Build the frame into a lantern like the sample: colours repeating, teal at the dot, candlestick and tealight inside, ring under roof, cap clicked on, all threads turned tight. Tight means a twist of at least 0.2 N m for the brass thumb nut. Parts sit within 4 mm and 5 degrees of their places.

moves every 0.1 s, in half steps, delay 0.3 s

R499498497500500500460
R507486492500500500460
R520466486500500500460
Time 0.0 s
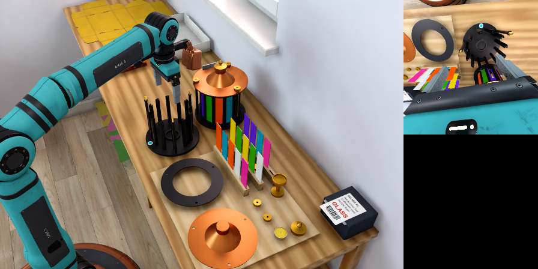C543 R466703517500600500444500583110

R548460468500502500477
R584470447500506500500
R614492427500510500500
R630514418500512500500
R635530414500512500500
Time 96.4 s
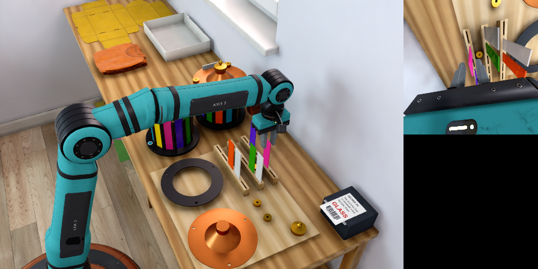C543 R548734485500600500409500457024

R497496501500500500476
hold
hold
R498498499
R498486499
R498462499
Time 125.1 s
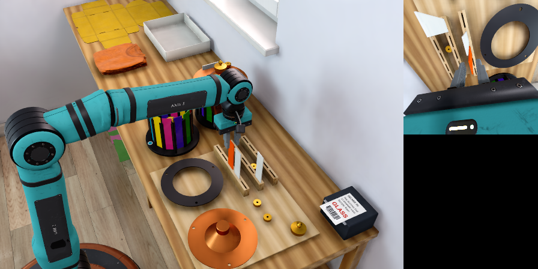C543 R518733484500600500409499458024

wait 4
R497498501
hold
hold
R497496501500498500476
hold
hold
R498498499
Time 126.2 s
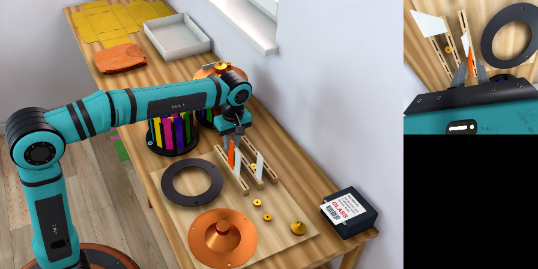C543 R518734484500600500409500458024

hold
hold
R498486499
R498462499
R497430501501502498500
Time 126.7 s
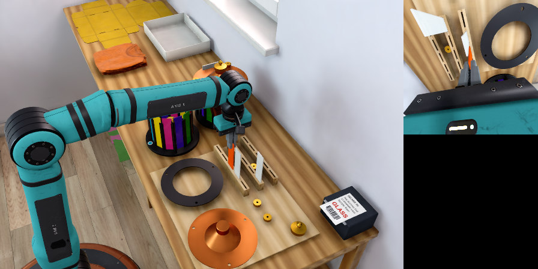C543 R518734484500600500410500457002

R495398501
R481376510500506500500
R462360522500514500500
R438360540500520500500
R412372558500524500500
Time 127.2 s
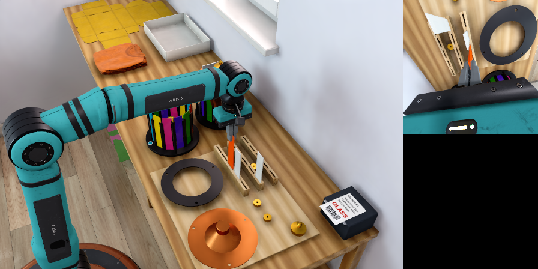C543 R518720485500600500409500459002

R389394572500526500500
R373414581500526500500
R364434588502528501500
R358448591502528501500
R356458595501528503500
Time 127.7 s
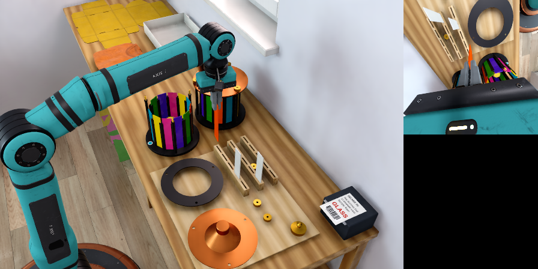C543 R501696496501600500404501473002

R353462595501526503500
R353468595501526503500
R353470595502528501500
R358478591502526501500
R366488585502522501500
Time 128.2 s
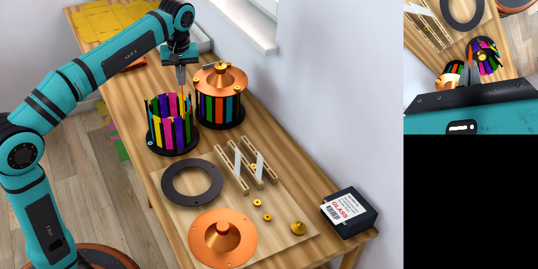C543 R473688515500600499400500492002

R390500571502516501500
R420512551502510501500
R450516531
R474514513
hold
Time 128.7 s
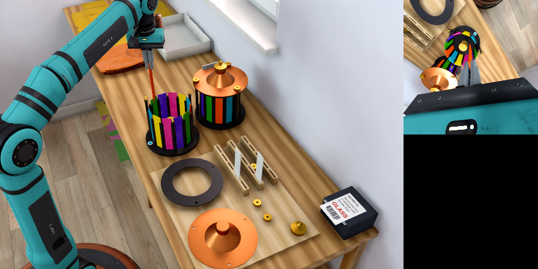C543 R449686531501600500400501506002

hold
hold
R498498499
hold
R498510499
R499532497
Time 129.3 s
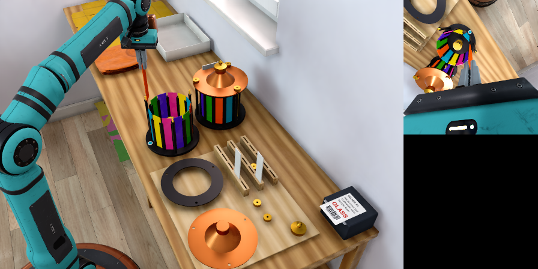C543 R446688533500600500400500507002

R499552497
R501560498
R500556500
R500544500
R498540499
R499548497
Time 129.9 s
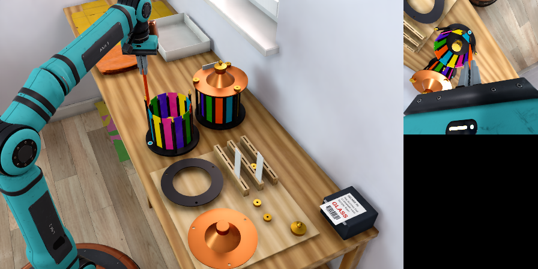C543 R446696533500600500400500506002

R499564497
R499586497
R499600497
R499608497
R499602497
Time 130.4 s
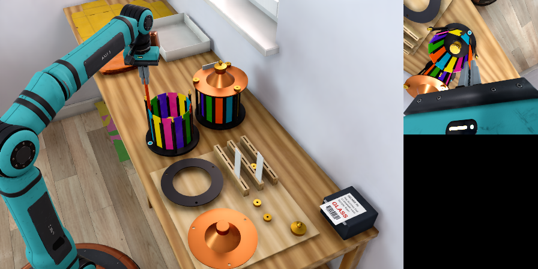C543 R446707533500600500400500507002

R498590496
R498570496
R498550496
R499530497
R499514497
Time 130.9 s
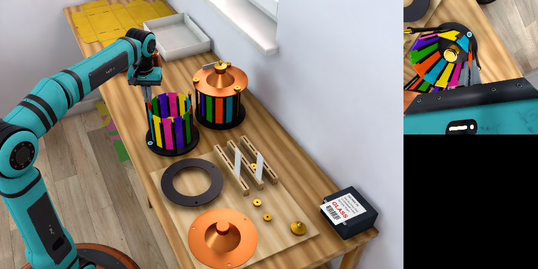C543 R446727533500600500400500506002

hold
hold
hold
hold
hold
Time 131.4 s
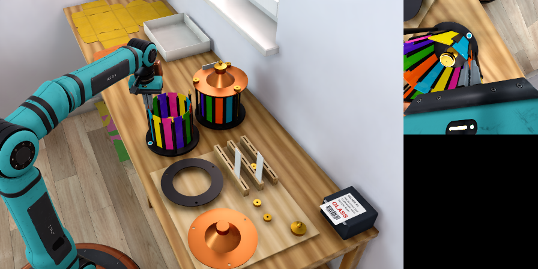C543 R446732533500600500400500506002

R500498496
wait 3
R499500497500502500540
R499500497500502500540
R499498497500500500540
R499498497500500500527
hold
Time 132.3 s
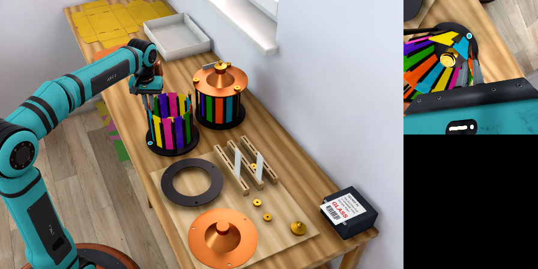C543 R446733533500600500400500507031

hold
R501492498
R501470498
R503444495
R513414477500506500500
R528400451500514500500
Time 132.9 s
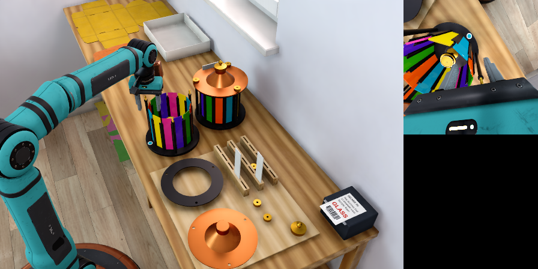C543 R446732533500600500400500507058

R551418416500524500500
R568450389500534500500
R578490372500540500500
R582516365500542500500
R583534363498542499500
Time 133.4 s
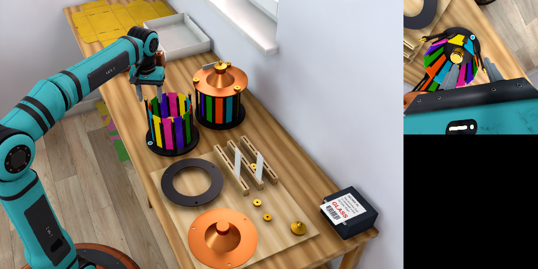C543 R451717525500600500401500515058

R583544363498542499500
R584548366498542499500
R584552366498542499500
R582554365498544499500
R581558367499544497500
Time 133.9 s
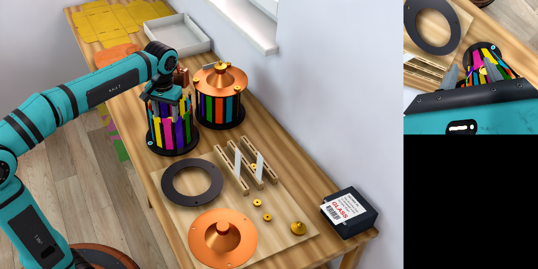C543 R468721499499600501409499543058

R580566368499544497500
R578574372497542498500
R574584379497542498500
R568596389498542499500
R554604411498534499500
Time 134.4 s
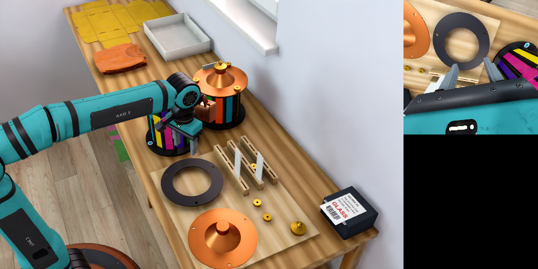C543 R484733473499600501426499567058

R540604435498526499500
R523590460498516499500
R512570479
R503542490
hold
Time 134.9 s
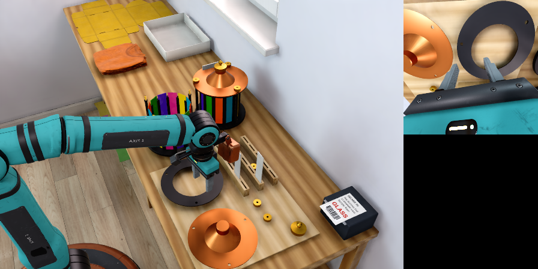C543 R496752455499600501444499583058

hold
hold
hold
hold
hold
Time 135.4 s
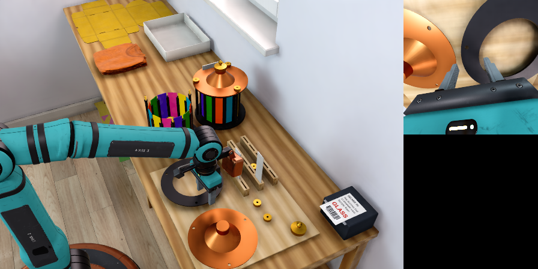C543 R497759453500600500446499584058

hold
R497498501
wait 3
R497510501
R496520500
R497528498
R497526498
R498518499
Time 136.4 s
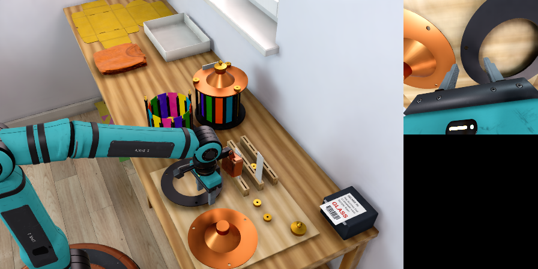C543 R497760454500600500446499584058

hold
hold
hold
hold
R498498499500500500460
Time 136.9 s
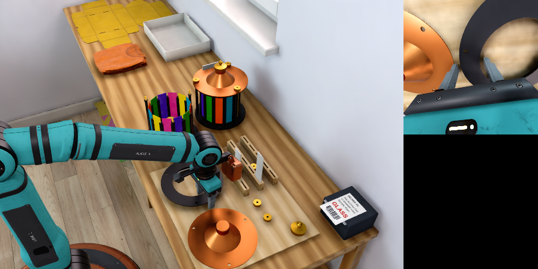C543 R496764453500600500446499584058

R498498499500500500460
R498498499500500500460
R498498499498500499490
R498484499498500499490
R498462499498500499490
R498428499501500498500
